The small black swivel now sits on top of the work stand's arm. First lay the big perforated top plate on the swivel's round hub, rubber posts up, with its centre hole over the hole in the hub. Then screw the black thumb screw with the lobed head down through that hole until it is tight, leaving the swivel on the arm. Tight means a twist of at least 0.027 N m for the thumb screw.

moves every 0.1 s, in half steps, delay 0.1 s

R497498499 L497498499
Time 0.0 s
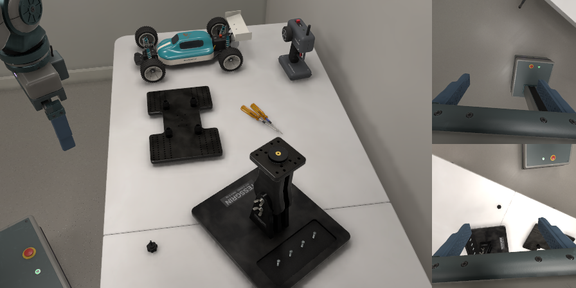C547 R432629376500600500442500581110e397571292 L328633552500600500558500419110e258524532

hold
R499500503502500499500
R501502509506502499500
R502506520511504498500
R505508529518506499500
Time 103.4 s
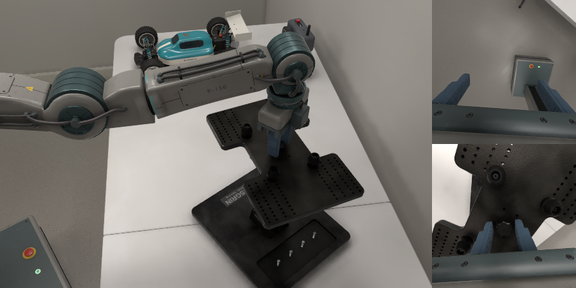C547 R531666397501600500550499587035e441623383 L328633552500600500558500419110e258524532

R496496498498350501500
R496496498498350501500
R495496499499350498500
R495498499499350498500
R495498499498350501500
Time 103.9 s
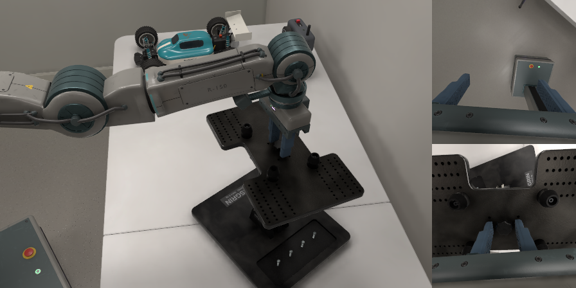C547 R531666397501600500450501587035e441622383 L328633552500600500558500419110e258524532

R495498499498350501500
R496496500498350501500
R496496500499350498500
R497496499499348498500
R496496498497348499500
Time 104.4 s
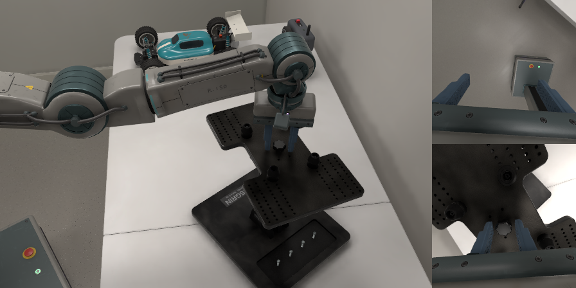C547 R531666397501600500400501500035e441622383 L328633552500600500558500419110e258524532

R496498498497350499500
R495496499497350499497
R496496500498350501500
R496496500498356501500
R496498500500394500500
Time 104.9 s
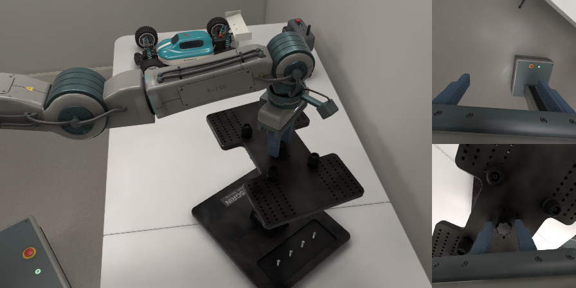C547 R531666397501600500450500414035e441623383 L328633552500600500558500419110e258524532

R496496500500446500497
R496498498502520499500
R496496498502582499497
R496496498502624499500
R495496499502644499497
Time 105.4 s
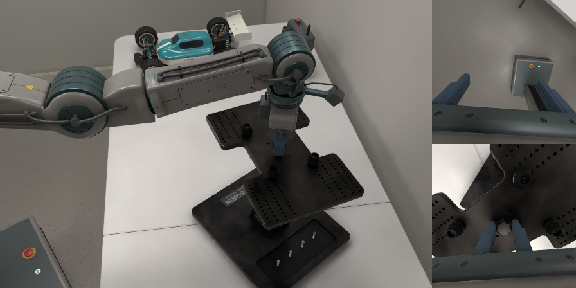C547 R531666397501600500476501403027e441622383 L328633552500600500558500419110e258524532

R495496499502648499500
R495496499502650499500
R495496499503650501500
R496496500503650501500
R496496500503650501500
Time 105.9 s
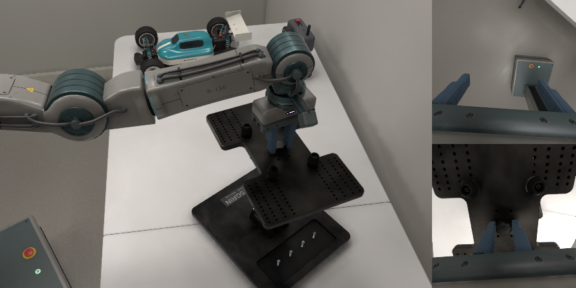C547 R531666397501600500405501469025e441623383 L328633552500600500558500419110e258524532

R496496500502650499500
R496496500502650499500
R496496500502652499500
R496496498502652499500
R496496498502650499500
